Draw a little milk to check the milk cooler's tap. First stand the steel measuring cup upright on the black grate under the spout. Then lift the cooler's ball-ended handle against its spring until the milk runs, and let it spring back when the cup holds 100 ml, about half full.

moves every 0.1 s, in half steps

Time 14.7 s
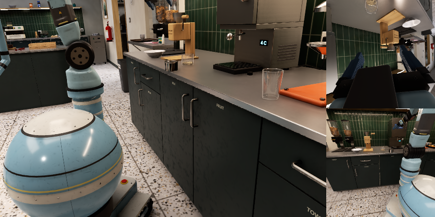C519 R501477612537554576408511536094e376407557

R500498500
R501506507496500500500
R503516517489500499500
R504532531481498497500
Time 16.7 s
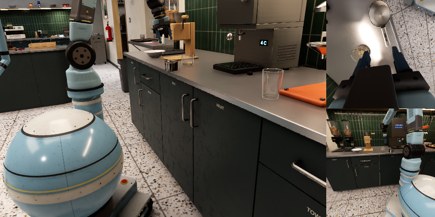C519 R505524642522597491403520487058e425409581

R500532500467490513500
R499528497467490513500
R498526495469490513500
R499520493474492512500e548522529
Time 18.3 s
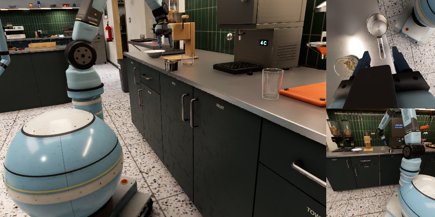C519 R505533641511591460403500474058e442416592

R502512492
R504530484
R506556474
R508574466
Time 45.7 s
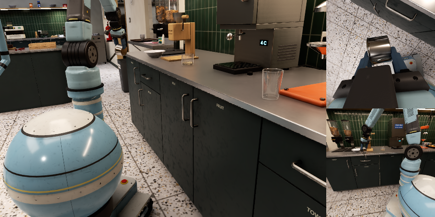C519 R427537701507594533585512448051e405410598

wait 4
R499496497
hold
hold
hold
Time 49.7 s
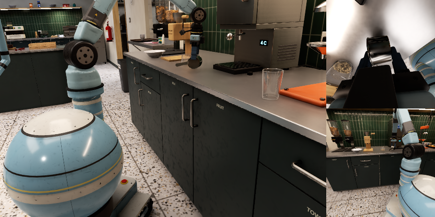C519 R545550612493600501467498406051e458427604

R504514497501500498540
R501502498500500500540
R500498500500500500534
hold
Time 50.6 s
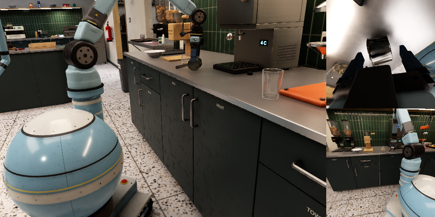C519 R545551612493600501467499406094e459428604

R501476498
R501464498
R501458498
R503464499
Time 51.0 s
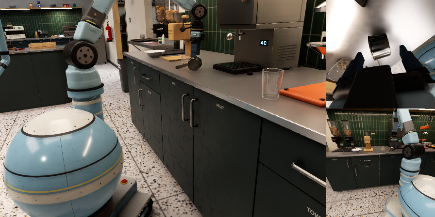C519 R546544612493600501467499406094e456426602

R502472501
R500482500
hold
hold
hold
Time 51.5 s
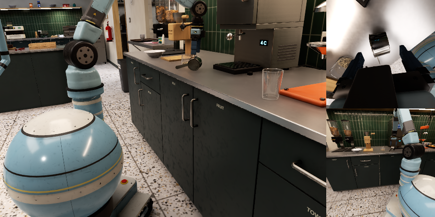C519 R546541612493600501467499406094e455425602

R500496500497488501500
R501492503495472502500
R499490506489454504500
R499488506486438506500
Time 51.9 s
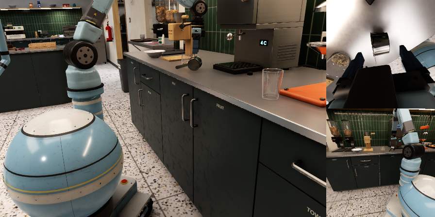C519 R546540613492600495487494401094e455425602

R500490509485430513500
R500494509484426514500e512514521
R500500509485424517500
R500504509485426521500
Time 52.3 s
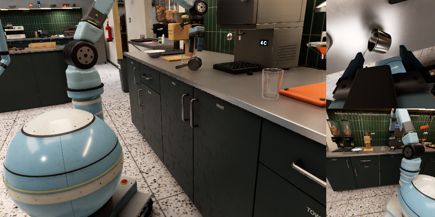C519 R546539615489597478542485410094e457428606

R502506505486428524500
R500508509487428527500
R499510506488432528500
R499512506488438528500
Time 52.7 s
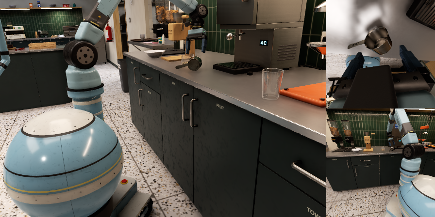C519 R546542617487592462584490446094e462432609

R500510504490452524500
R501508503494468517500
R498504499498484508500
hold
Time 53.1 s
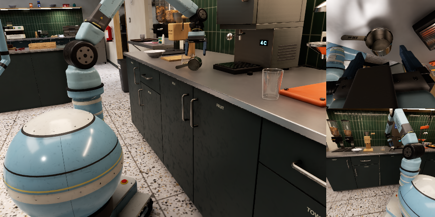C519 R546544617486588454596500471094e465435611

hold
R501496498500500500500
hold
R499500497
R496510494500502500500
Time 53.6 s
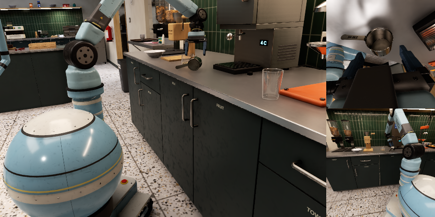C519 R546544617486588454596500471094e465435611

R493520487
R492530480502502501500
R492536476
R494538477500502500500
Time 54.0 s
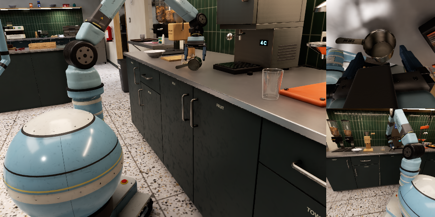C519 R544552613485588455595501470094e466436611

R492536480
R493530483
R494524486
R497512492
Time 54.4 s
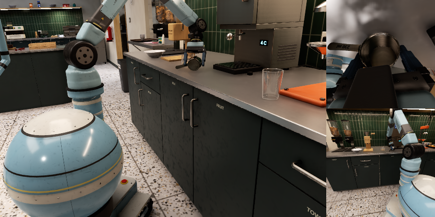C519 R543558610485588454595500469094e468437611

hold
hold
R500498500500500500460
R500498500500500500460
R498496499500500500460
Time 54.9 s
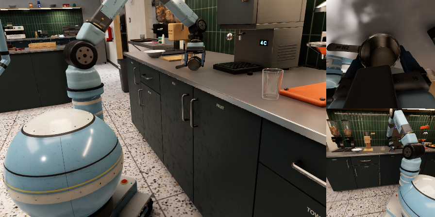C519 R543559610485588454595500469082e469438611

R499496497500500500460
R501496498500500500490
R500498500500500500490
R498494499500500500490
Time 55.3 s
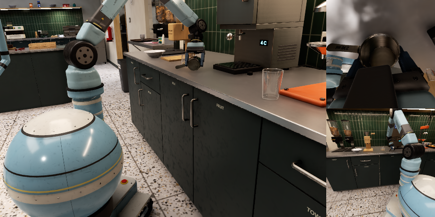C519 R543558610485588454595500469079e469438611

R501478498
R502462496501500498500
R505458494504506488500
R508460493504510478500
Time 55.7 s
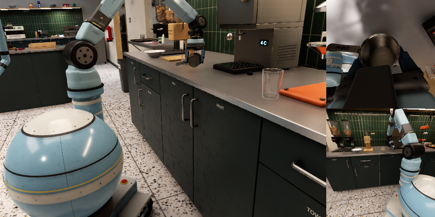C519 R544553609487589456595497468079e466434609

R511464492505514471500
R513470493507516468500
R514474489508516466500
R515476487510516467500
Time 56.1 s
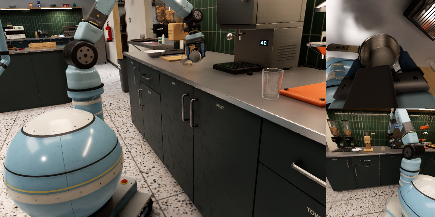C519 R547546607504592461587478457079e457428607

R518480487512516468500
R518482487512516468500
R518482487513516469500
R519484485515516470500
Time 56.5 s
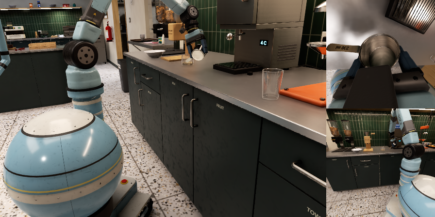C519 R550543605519592467576464445079e450423604

R521486484515516470500
R521488486517516470500
R521492484519516471500
R522492482520516470500
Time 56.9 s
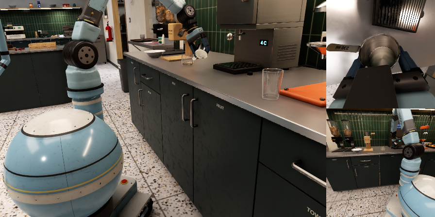C519 R555541602536590475559457432079e446421602

R524494483521516470500
R522494482522514473500
R522496482522514473500
R522498482522514473500
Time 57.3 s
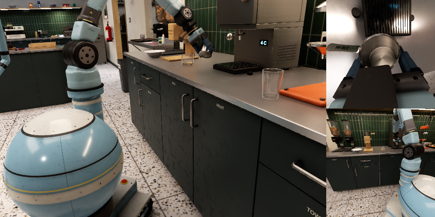C519 R561540598554583485539460417079e444420603

R522500482524512474500
R522500482526512475500
R521500484528512476500
R521502484530512477500
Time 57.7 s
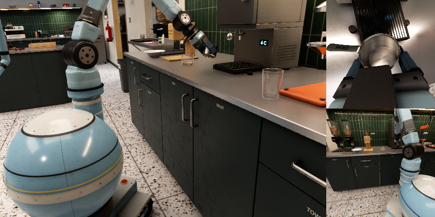C519 R566541595568574494524471408079e446421603

R521500484529510479500
R521502486529508479500
R518502487529508479500
R514504489528506480500
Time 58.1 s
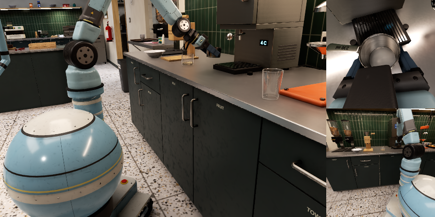C519 R570542591578562504514489402079e452422597

R511502492522504487500
R508500493515504492500
R504498497507502495500
R500498500
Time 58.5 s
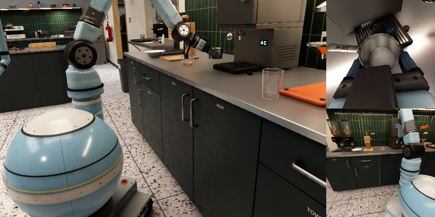C519 R572543590583555509511500401079e455423594

hold
hold
R518500500
R541504503
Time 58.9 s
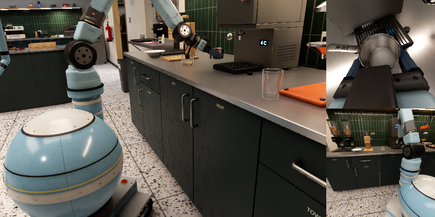C519 R575543591583555509511500401079e456423594

R566508506
R585508509
R595510512
R594512509
